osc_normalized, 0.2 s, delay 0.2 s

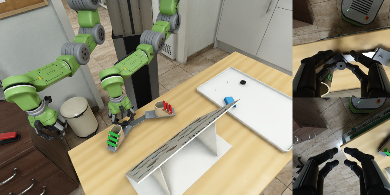R 550 -365 125, 0 0 -100, 0 100 0, 13, tips 18 -15 147, 18 15 146, -18 15 146, -18 -15 146. L 474 -100 51, 0 0 -100, -31 95 0, 42, tips 18 29 147, 18 -29 146, -18 -19 145, -18 19 145. Base. Camera 988 15 713, -69 0 -72, 11 99 -10

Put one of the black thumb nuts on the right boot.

[0.000, 0.000, 0.000, 0.000, 0.000, 0.000, 0.78, 0.000, 0.000, 0.000, 0.000, 0.000, 0.000, 0.000, 0.000, 0.000, 0.000, 0.000, 0.000, -0.003, 0.004, -0.023, 0.000, 0.000, 0.000, 0.33, 0.000, 0.000, 0.000, 0.000, 0.000, 0.000, 0.000, 0.000, 0.000, 0.000, 0.000, 0.000, 0.000, 0.000, 0.000]
